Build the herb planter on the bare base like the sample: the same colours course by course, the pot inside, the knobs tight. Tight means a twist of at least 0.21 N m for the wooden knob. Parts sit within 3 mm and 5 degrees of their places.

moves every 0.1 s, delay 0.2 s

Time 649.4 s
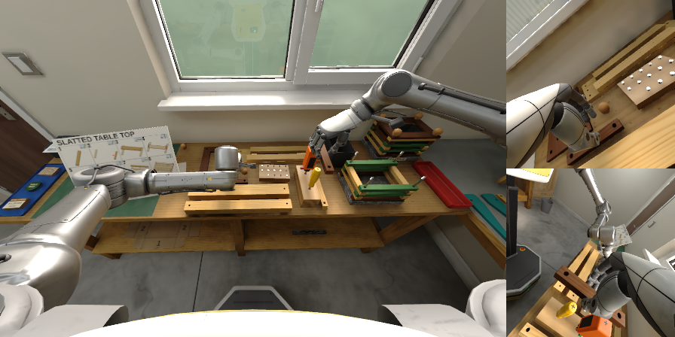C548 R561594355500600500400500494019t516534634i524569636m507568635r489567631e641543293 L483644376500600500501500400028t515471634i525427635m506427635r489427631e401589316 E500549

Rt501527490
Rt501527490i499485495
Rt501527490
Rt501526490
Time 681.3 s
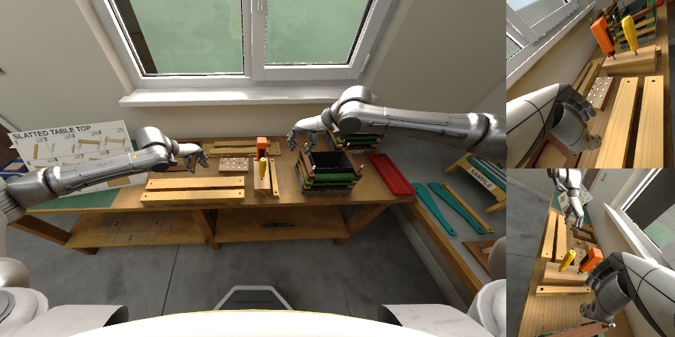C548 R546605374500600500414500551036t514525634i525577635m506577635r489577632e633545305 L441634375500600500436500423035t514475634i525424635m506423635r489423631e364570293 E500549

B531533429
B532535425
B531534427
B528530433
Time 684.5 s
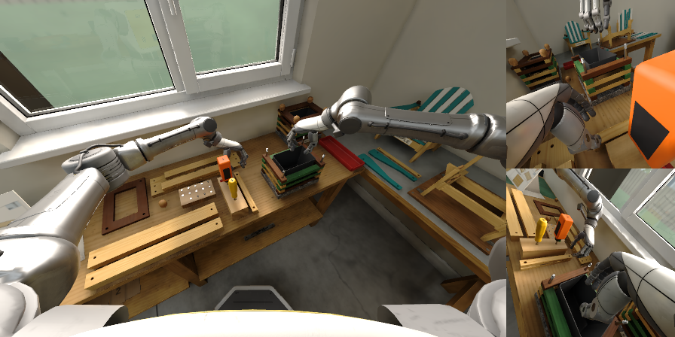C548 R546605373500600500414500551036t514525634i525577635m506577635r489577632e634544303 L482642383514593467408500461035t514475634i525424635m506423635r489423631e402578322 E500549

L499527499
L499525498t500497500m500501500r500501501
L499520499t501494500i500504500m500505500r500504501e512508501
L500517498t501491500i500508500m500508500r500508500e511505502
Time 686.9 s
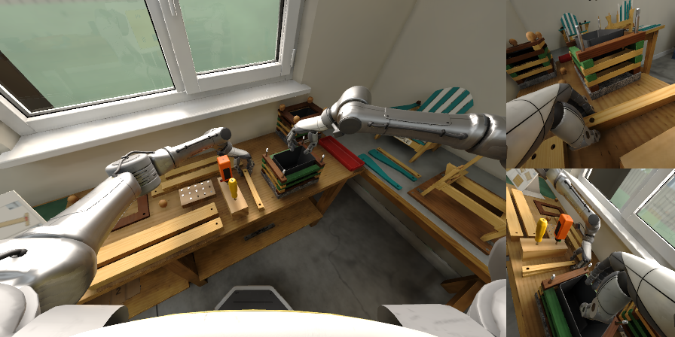C548 R546605373500600500414500551036t514525634i525577635m506577635r489577632e634544304 L491659388513594467407500463022t515468634i525430635m506430635r489440629e420586325 E500549

Lt500502500i500497500m500496501r500493502
Lt499507499i500493500m500491500r500488502
Lt499508499m500490500r500487502
Lt499505500i500497500m500491500r499480503
Lm499495501
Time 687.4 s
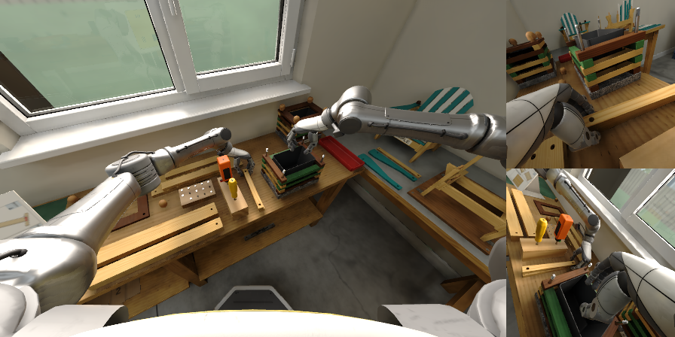C548 R546605373500600500414500551036t514525634i525577635m506577635r489577632e634544304 L491659388513594468407500462028t515471634i525427635m507427635r489437629e419587325 E500549

Lm500500501r499482503
Lt500499500m500504500r499485502
Lm500505500r499487502
Lr499490502
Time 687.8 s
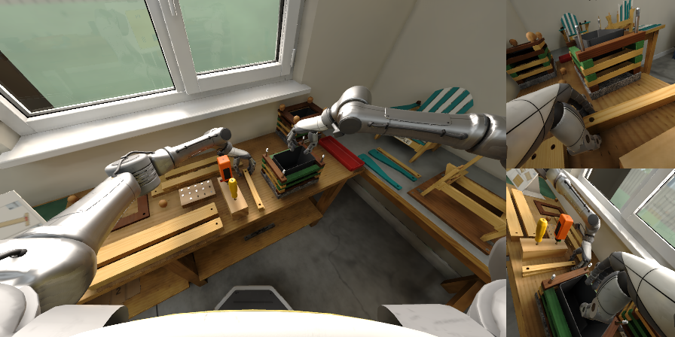C548 R546605373500600500414500551036t514525634i525577635m506577635r489577632e634544304 L491659389513594468407500462038t514476634i525424635m506419636r489423630e419587325 E500549

R498499499500499500500t500501500m500498500r500498500 L500500498t500502500i500497500m500499500r499489502
R489499495500495500500t500503501i500496501m500496500r500496500 L500489498t499504500i500496500m500496500r499488502
R477499490501491499500t500504500i500499500m500499500 L500475498r499489502
R462499484501485498500t500500501m500499500r500499500 L499458499r500502500
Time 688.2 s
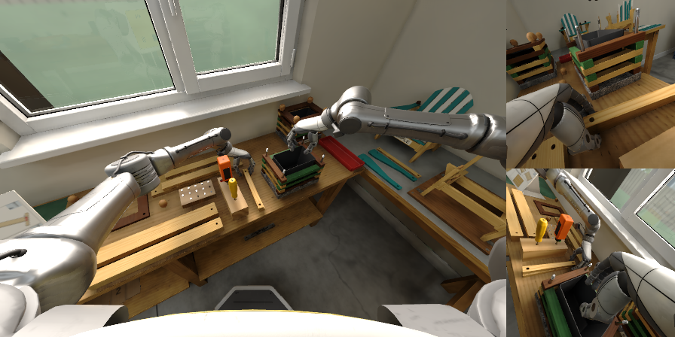C548 R545605373500600500414500551035t514525634i525577635m506576635r489577632e633544304 L491659389513594468407500462036t514475634i525423635m506423635r489418630e419587325 E500549

R453499480501481498500t500501500i500499500 L494448498500498501500r501509499e479473505
R448503478500478497500m500499500 L479453494501494503500r501510499
R449509479500477497500 L463466490501489505500
R456523482500476497500i500499500r500499500 L450482487502485505500
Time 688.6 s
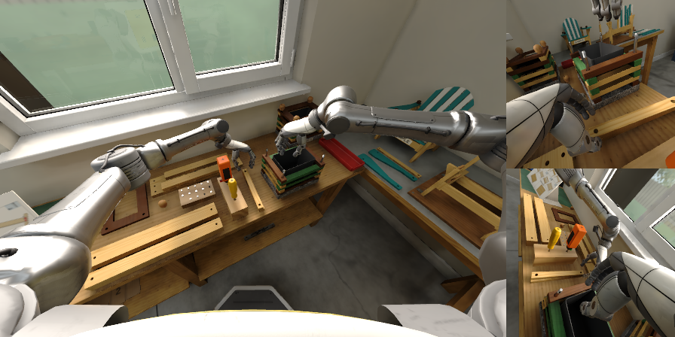C548 R530605366502600501405502530031t515527635i525575635m506574635r489574632e624546313 L490642388513594468408499461043t514479634i525420635m506419636r488415631e407576325 E500549

R464535485500476498500 L445493487502483506500
R472545488499477498500e467524520 L443499486502482507500e453488472
R477547489499478498500 L445499486502482507500e457486471
R480546490500479498500 L444499485503482506500e460488469
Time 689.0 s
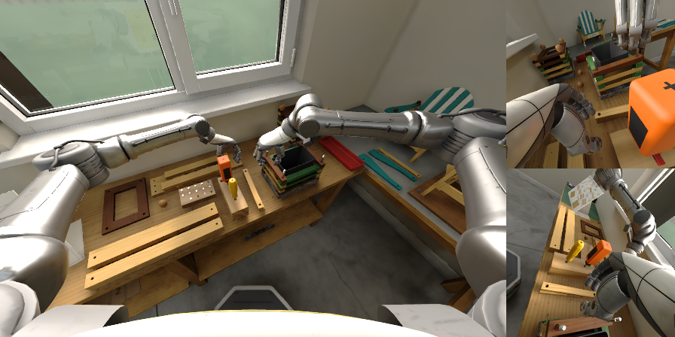C548 R515614361506600502400506501029t515528634i525573636m506573635r489574631e614552321 L473635384511596473417494444044t514479634i525420635m506419636r489418631e391572318 E500549

R482542491500481498500 L444500485503482506500e463489467
R485533493500486498500 L444500486503482506500e467491466
R490523495500490498500 L445500486503482506500
R496511497 L445499486504481506500
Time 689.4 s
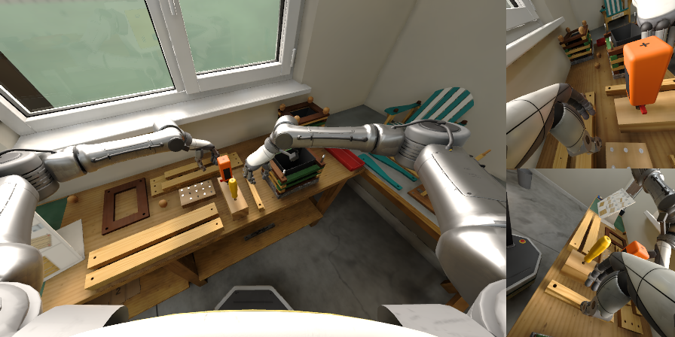C548 R506633357508600503405509471029t515528634i525573636m506573635r489573631e601562327 L450636379509598480435490425044t514479634i525420635m506419636r489418631e373566304 E500549

R500503498500498500500 L445499486504481505500
L445499486504482505500
L445500486504482504500
L445500487504481504500
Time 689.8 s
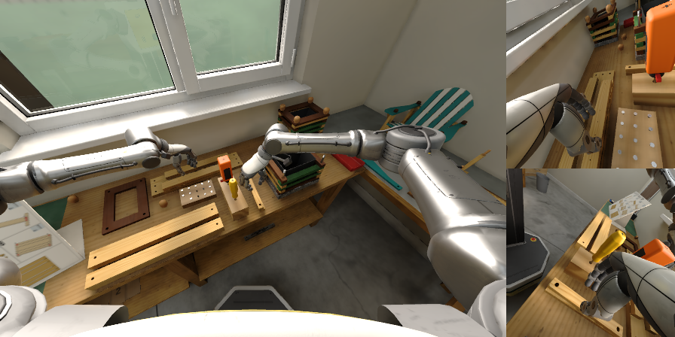C548 R504639356510599503408510462029t515528634i525573636m506573635r489573631e597565328 L424636374505599488461491408044t514479634i525420635m506419636r489418631e359562285 E500549

L446500487504481504500
L448499487504482504500
L451499487504484503500
L462499490504487502500e493492481
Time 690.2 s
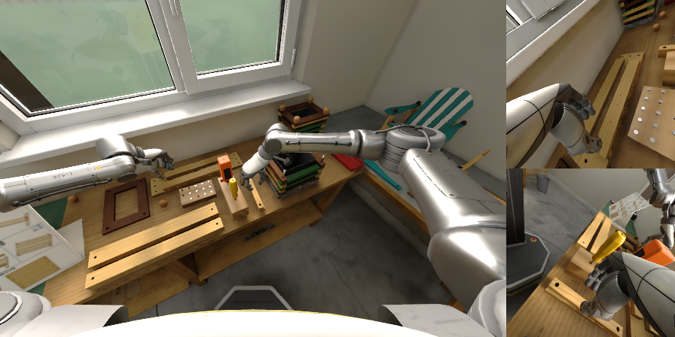C548 R504639356510599503408510462029t515528634i525573636m506573635r489573631e597565328 L401636369502600495487495401044t514479634i525420635m506419636r489418631e352559271 E500549

L474499493503491502500
L487499496501495501500
hold
hold
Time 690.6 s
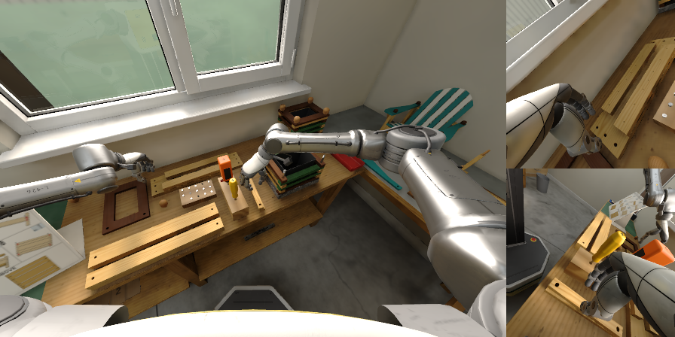C548 R504639356510599503408510462029t515528634i525573636m506573635r489573631e597565329 L388636366501600500503500400044t514479634i525420635m506419636r489418631e350556265 E500549

hold
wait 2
L502499499
R502499499
hold
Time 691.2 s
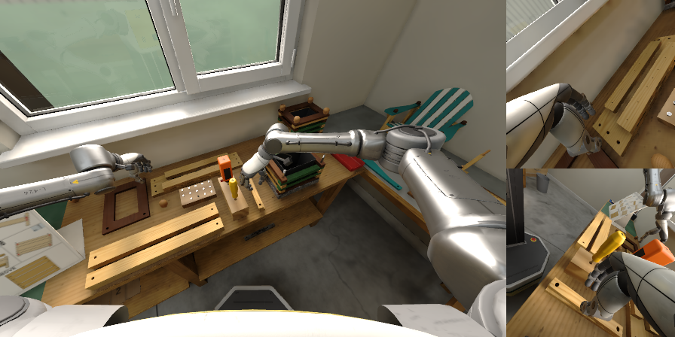C548 R504639356510599503408510462029t515528634i525573636m506573635r489573631e597565328 L386636366500600499504499400044t514479634i525420635m506419636r489418631e350556264 E500549

hold
hold
R501508498
R501518498
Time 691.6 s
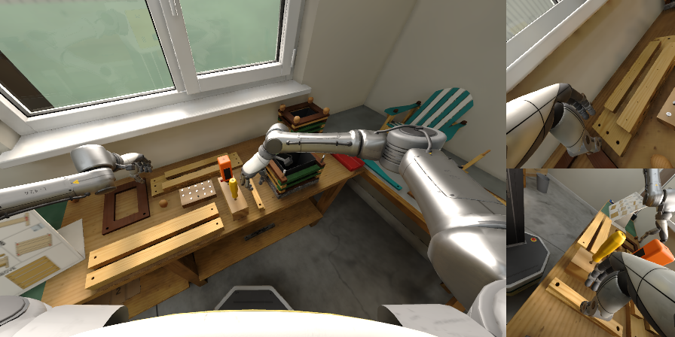C548 R504639356510599503408510462029t515528634i525573636m506573635r489573631e597565328 L386636366500600499504499400044t514479634i525420635m506419636r489418631e350556264 E500549

R501529498
R501533499
R501528499
R501520499
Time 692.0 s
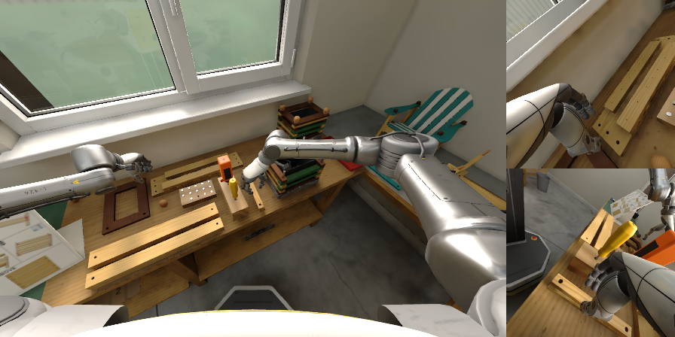C548 R504650356510599503408510462029t515528634i525573636m506573635r489573631e595572327 L386636366500600499504499400044t514479634i525420635m506419636r489418631e350556264 E500549

R501510499
hold
hold
Rt500502500i500498500m500498500r500498500
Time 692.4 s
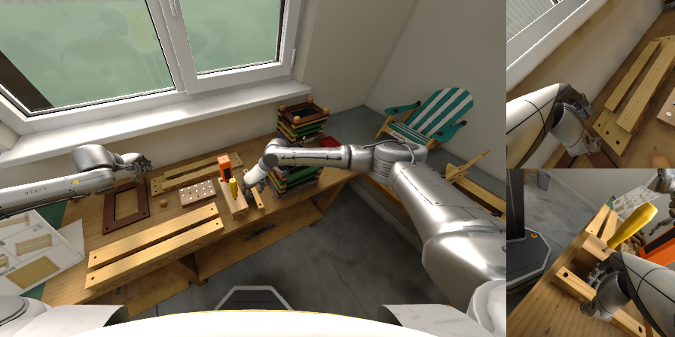C548 R504655356509599503408510462029t515528634i525573636m506573635r489573631e594575326 L386636366500600499504499400044t514479634i525420635m506419636r489418631e350556264 E500549

Rt501505500i500495500m500495500r500495500
Rt501505500i500495500m500495500r500495500
Rt501505500i500494500m500495500r500495500
Rt501507498i500497499m500499499r500495500
Rt502519494i499491497m500496498
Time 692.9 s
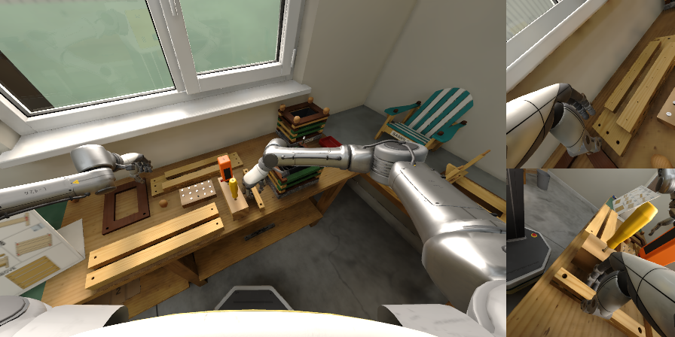C548 R504655356510599503408510462022t515531635i525569636m506569636r489568632e594575326 L386636366500600499504499400044t514479634i525420635m506419636r489418631e350556264 E500549

Rt503530488i498485494m500493496r500495498
Rt503530488i498483494m500492497r500494498
Rt503530488
Rt503530488m499492497r500494498
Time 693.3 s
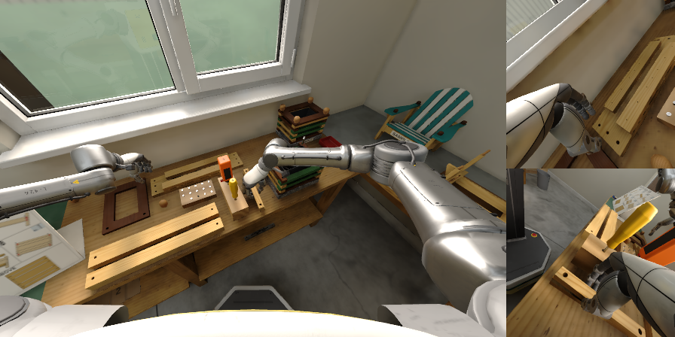C548 R504655356510599503408510462019t516534634i525569635m506568635r489567632e594575326 L386636366500600499504499400044t514479634i525420635m506419636r489418631e350556264 E500549

Rt503530488
R501498499t503529489
R501488499t503528489m500492497
R502475499t502527489i497484494
R505461501500501500500t502527489m500493497e509476504
R510452503500503500500t502526490e514470503
R510446505500506501500t502527489e514469502
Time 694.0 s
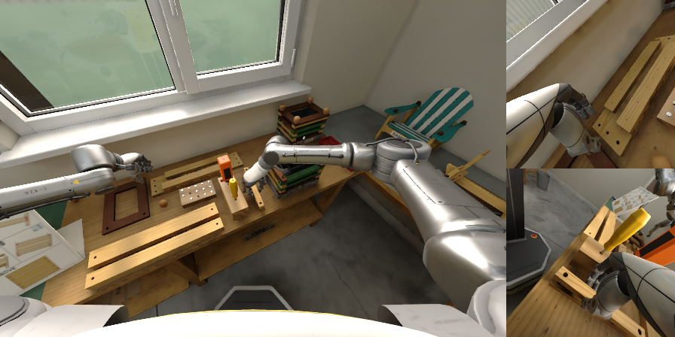C548 R504649356509599504408510462019t516534634i524569635m506568635r489567632e597570327 L386636366500600499504499400044t514479634i525420635m506419636r489418631e350556264 E500549

R508445506500508501500t502529489i499483494m500492497e514469500
R506445508500509501500t502529489
R507446510500510500500t502529488
R510448515499515501500t502529489
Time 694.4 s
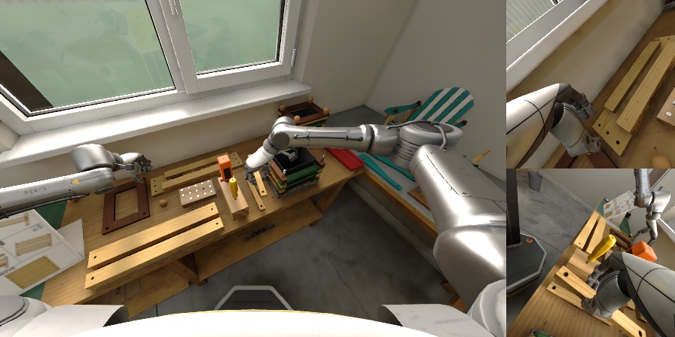C548 R507630358509600503405509469019t516534634i524569635m506568635r489566632e602560327 L386636366500600499504499400044t514479634i525420635m506419636r489418631e350556264 E500549

R512452520500520501500t502528489
R516463524500526501500t502528489
R517474528500529501500t502528489e512481494
R519488530499531501500t502528489m500493497
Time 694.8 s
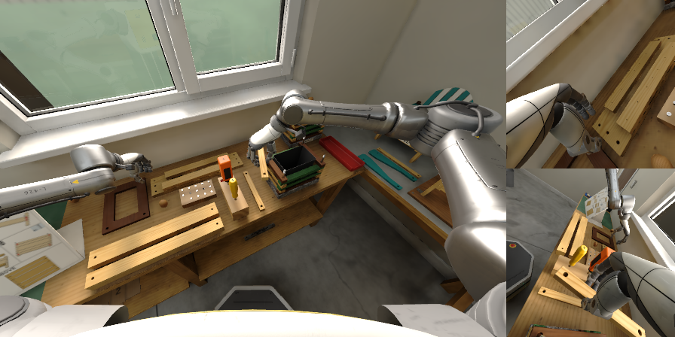C548 R511607365508600501401509494019t516534634i525569635m506568635r489567632e609546325 L386636366501600499504499400044t514479634i525420635m506419636r489418631e350556264 E500549

R518496530500531501500t502528489i498484494
R518503529500531500500t502527489
R519506529500530500500t501527489
R519509529500530499500t502528489
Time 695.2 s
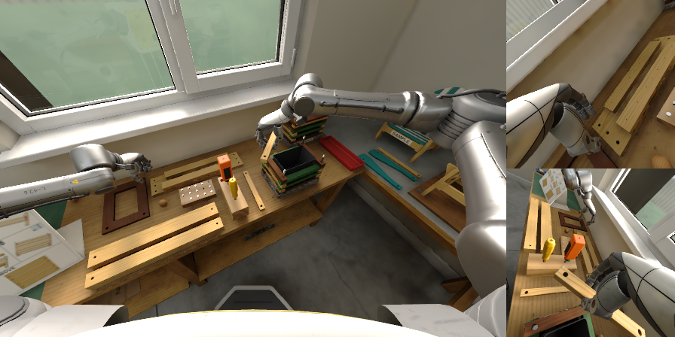C548 R518602376507600497405508531019t516534634i525569635m507568635r489567632e612543323 L386636366500600499504499400044t514479634i525420635m506419636r489418631e350556264 E500549

R519510529500531499500t502529489i498483494
R517511528500529499500t502530488m500492497r500494498
R516512526500527499500t502530488
R513511519500521498500t502530488
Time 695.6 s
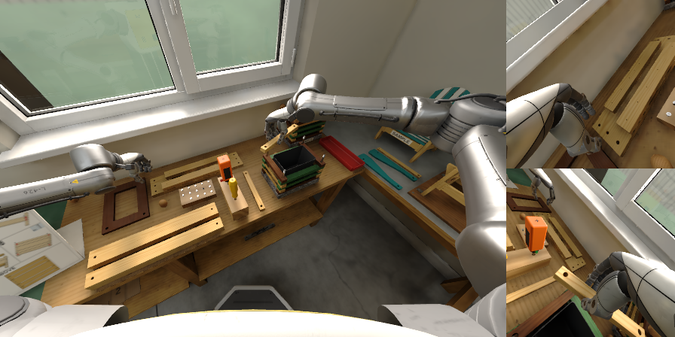C548 R525606390505600492431509572019t516534634i525568635m507568635r489567632e612546323 L386636366500600499504499400044t514479634i525420635m506419636r489418631e350556264 E500549

R510508512501514498500t502529488
R505504506501507499500t502529488
R502501501t501529489
Rt501529489
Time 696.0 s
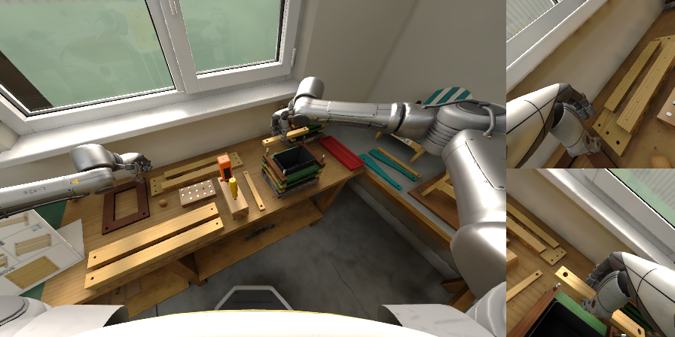C548 R530609397504599490451510587019t516534634i525568635m507568635r489567632e610549324 L386636366500600499504499400044t514479634i525420635m506419636r489418631e350556264 E500549

Rt501529488
R501500498t501529489m499493497
R502503494501499500500t501529489
R503506491502498500500t501529489
R503508491t501528489
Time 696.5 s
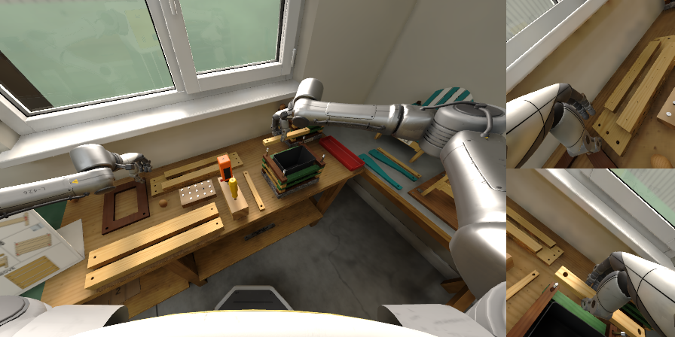C548 R530610398504599491453510588019t516533634i525568635m507568635r489567632e610549324 L386636366500600499504499400044t514479634i525420635m506419636r489418631e350556264 E500549

R502508495t501528489
R501508498500500501500t501529489r500493497
R501507499t501529489
R501504499t501529489
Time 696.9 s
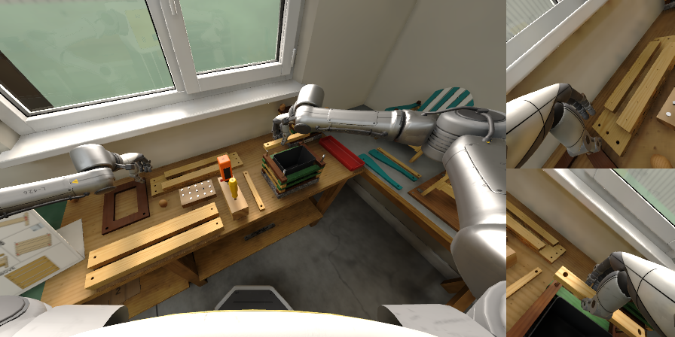C548 R531613395505600493451509587019t516533634i525568635m506568635r489566632e612551323 L386635366500600499504499400044t514479634i525420635m506419636r489418631e350556264 E500549

Rt501529489r501494498
Rt501529489
Rt501529489
Rt501529489
R500501500498500499500t501529489
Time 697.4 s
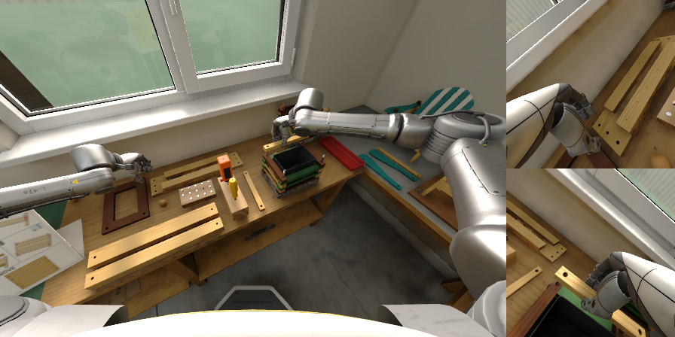C548 R531615395504600493451508587019t516533634i525568635m506568635r489566631e612553323 L386636366500600499504499400044t514479634i525420635m506419636r489418631e350556264 E500549

R499504501495500497500t501529489e487495508
R499505501t501529489e489495507
R501505500t501529489
R504505500t501529488i498484494
R505504501t501529489
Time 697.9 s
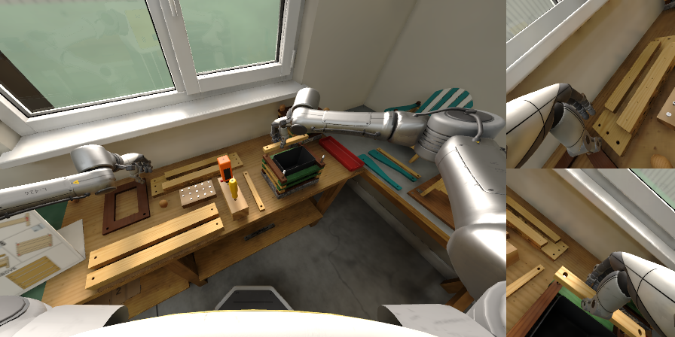C548 R530618396507599488452514586019t516533634i525568635m506568635r489566631e609552325 L386636366501600499504499400044t514479634i525420635m506419636r489418631e350556264 E500549

R504511499503500502500t501529489
R502516497505500503500t500523492i498488496m500495498r500496498
R502514497t500508498i499496499m500498500r500499500
R501506498t500499500i500501500m500501500r500501500
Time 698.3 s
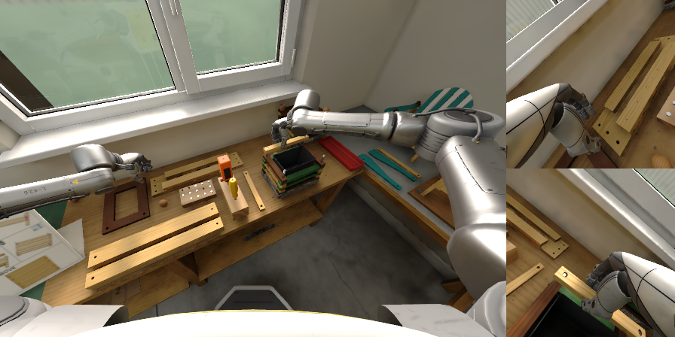C548 R531620396505599490451511587019t516533634i525568635m506568635r489566631e611555323 L386636366501600499504499400044t514479634i525420635m506419636r489418631e350556265 E500549

R500500498
Ri500501500r500501500
Rt500500499m500501500r500501500
Rt500498500i500503500m500503500r500503500
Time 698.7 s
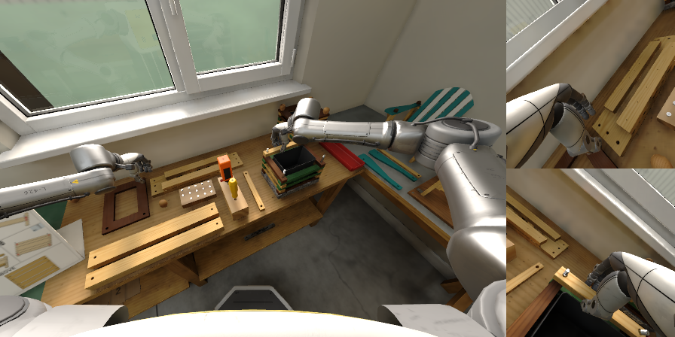C548 R531623395504600492451509587022t515531634i525570635m506569635r489568632e611557323 L386636366500600499504499400044t514479634i525420635m506419636r489418631e350556264 E500549

Rt500497500i500503500m500503500
hold
R501497499i500500499
R501487498501499500500i500499500r500503500
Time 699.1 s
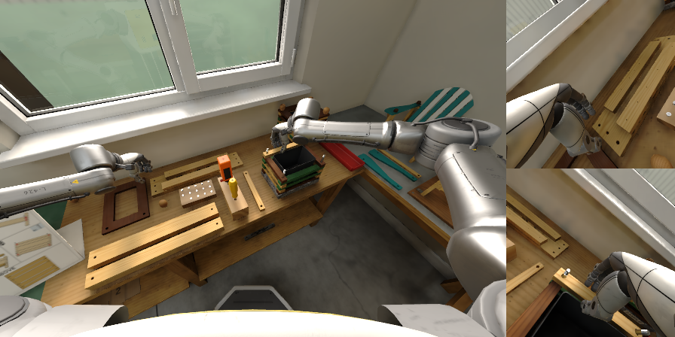C548 R531623395504600492451509587027t515529634i525572635m506572635r489570632e611557323 L386636366500600499504499400044t514479634i525420635m506419636r489418631e350556264 E500549

R500475497501497500500i500501500m500501500r500504500
R495463489501489500500
R490458480501480500500r499501500
R485463469501473499500
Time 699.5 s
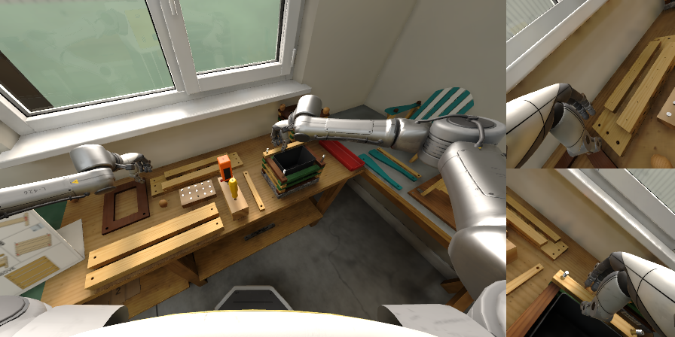C548 R531619395504600493450508586029t515528634i525573635m506573635r489573632e612554322 L386636366500600499504499400044t514479634i525420635m506419636r489418631e350556264 E500549

R481474462500469499500
R478488457500468499500e500486501
R477501455499468499500e497493503
R479515458499468499500e493502505
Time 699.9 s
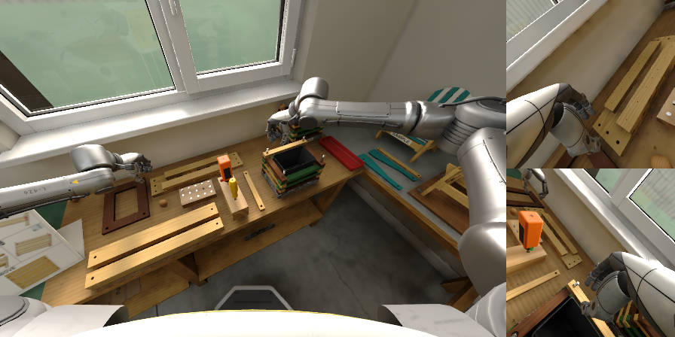C548 R524604382508600497420508560030t515528634i525574635m506573635r488574632e615543321 L386636366500600499504499400044t514479634i525420635m506419636r489418631e350556265 E500549

R481527462499468498500
R484536468499469498500
R486542471499469498500
R488546474498469497500
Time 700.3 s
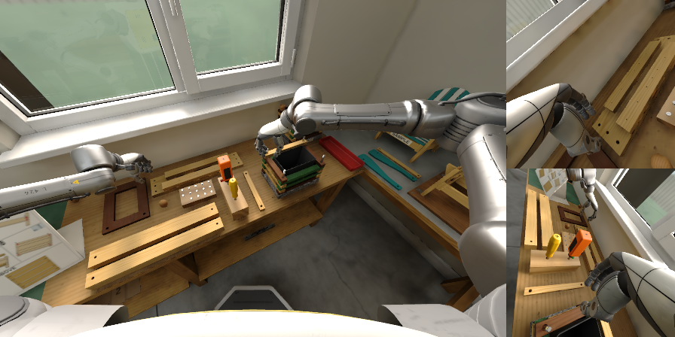C548 R516610368510599501404510525030t515528634i525574635m506573635r488574632e613544323 L386636366500600499504499400044t514479634i525420635m506419636r489418631e350556265 E500549

R488548476498470497500
R488547479499473497500
R489544483499478498500
R491534489500486498500e478518507
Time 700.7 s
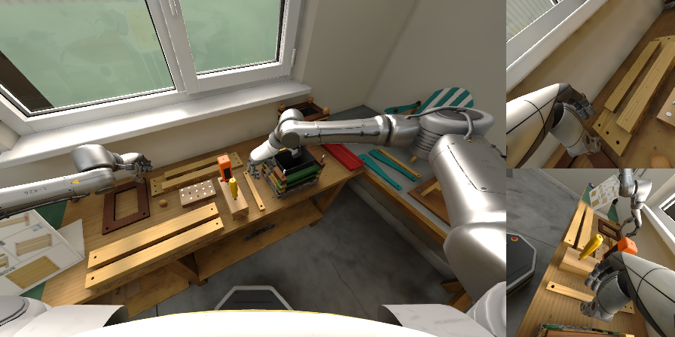C548 R511628358513599504403514482030t515528634i525574635m506573635r488574632e605554327 L386636366500600499504499400044t514479634i525420635m506419636r489418631e350556264 E500549

R493523493500493499500
R496510497
hold
hold
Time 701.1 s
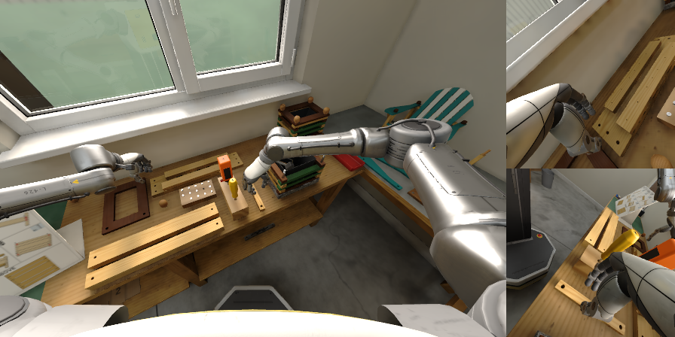C548 R507643353515599506409516461030t515528634i525574635m506573635r488574632e597562329 L386636366500600499504499400044t514479634i525420635m506419636r489418631e350556264 E500549

R501499499
R500500499
R499508502501500499500
R499517506501499498500
R498527507501499497500
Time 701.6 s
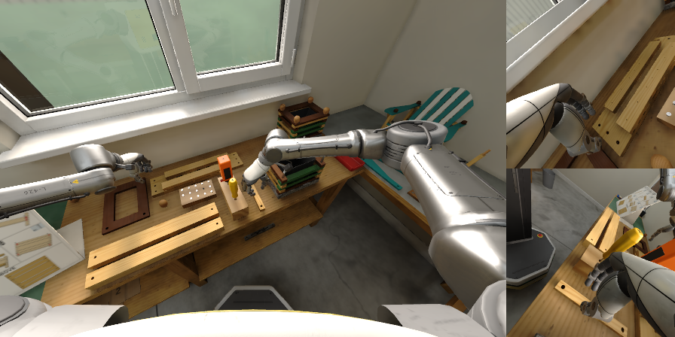C548 R506644353515599506410516460030t515528634i525574635m506573635r488574632e596563329 L386636366500600499504499400044t514479634i525420635m506419636r489418631e350556264 E500549

R498532507501500497500
R499529503
R500520501501500499500
R501510499
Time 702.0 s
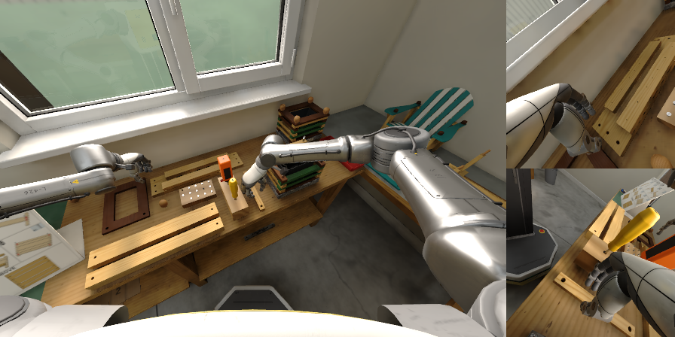C548 R505656356519598507411520460030t515528634i525574635m506573635r488574632e590570330 L386636366500600499504499400044t514479634i525420635m506419636r489418631e350556264 E500549

hold
R502501499501500500500
R502501499t500501501m500499501r500498500
Rt501504501i500497501m500496501r500494500
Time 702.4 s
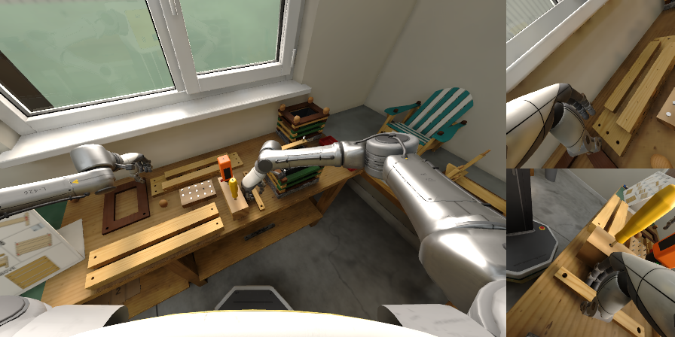C548 R505659357519598508411521460029t515528634i525573635m506573635r488574632e589572330 L386636366500600499504499400044t514479634i525420635m506419636r489418631e350556265 E500549

Rt501505500m500495500
Rt501506500i500496501m500494500r500494500
Rt500501500i500495500m500499500
Rt501507498i500497499m500498499r500496500
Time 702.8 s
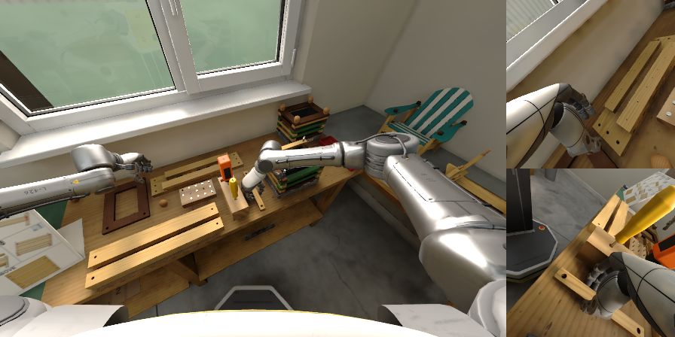C548 R505659356519598508411521460024t515531635i525571635m506570636r488569632e590572330 L387636366500600499504499400044t514479634i525420635m506419636r489418631e350556265 E500549

Rt502520494i499491497m500495497
Rt503531488i498486495m500492496r500495498
Rt504532487i498484494m500491496r500494498
R502501499t503532487
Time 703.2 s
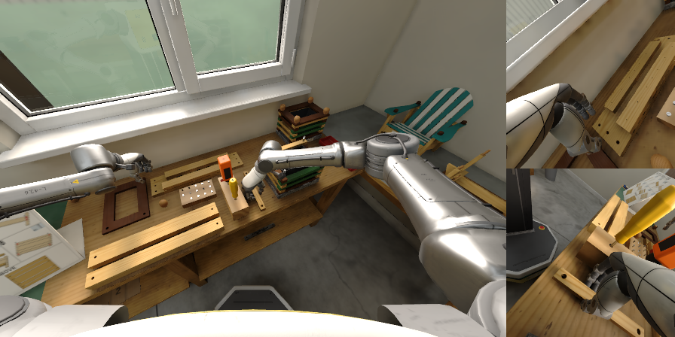C548 R505659356519598508411521460021t515532634i525569635m506568635r488567632e590572330 L387636366500600499504499400044t514479634i525420635m506419636r489418631e350556265 E500549

Rt503531487m499491496
Rt503531487i498484494
Rt503531487
R502499499t503531487
R502488499t503531488m500491497
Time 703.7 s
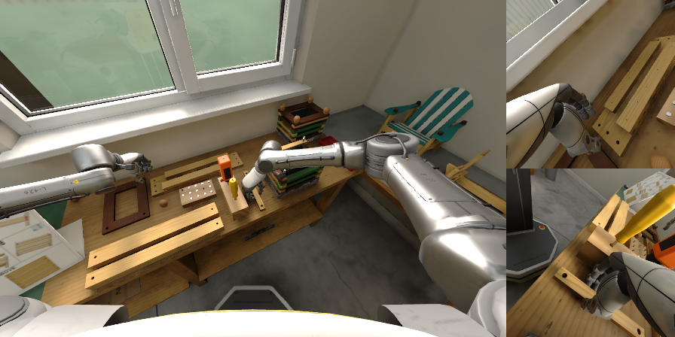C548 R505659357519598508411521460019t516533634i525568635m506568635r488566632e590572330 L387636366500600499504499400044t514479634i525420635m506419636r489418631e350556265 E500549

R502474499500501500500t503531488r501493498e504482504
R503456500500503501500t503531487
R506445501500505501500t503531487
R507441501500507501500t503530488r500493497
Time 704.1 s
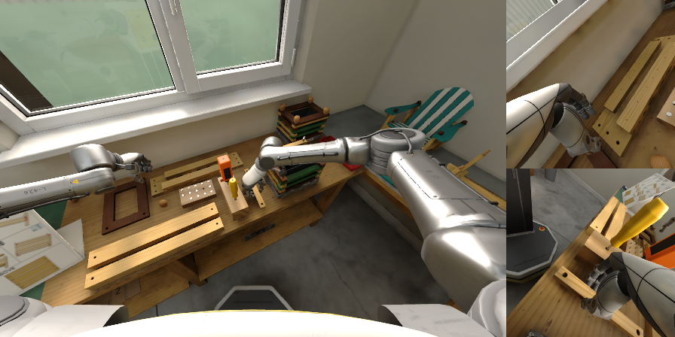C548 R506650356519598508410521462019t516533634i525569635m506568635r489566632e592565330 L386636366500600499504499400044t514479634i525420635m506419636r489418631e350556264 E500549

R508440501500508501500t503530488
R508441501500508501500t503530488e514465498
R508441502500508501500t503530488e511463498
R510442503499510501500t502530488r500494498
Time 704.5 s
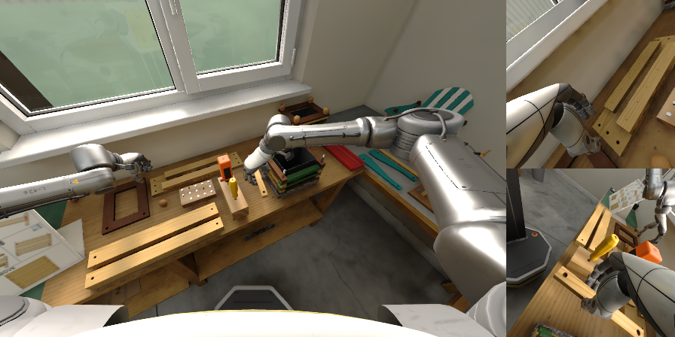C548 R508629357518598507407520470019t516533634i525569635m506568635r489566632e598555330 L386636366500600499504499400044t514479634i525420635m506419636r489418631e350556264 E500549

R514446503499514501500t502530488
R522459505499522502500t502530488
R528475507500529502500t502530488
R531489509499532502500t502530488
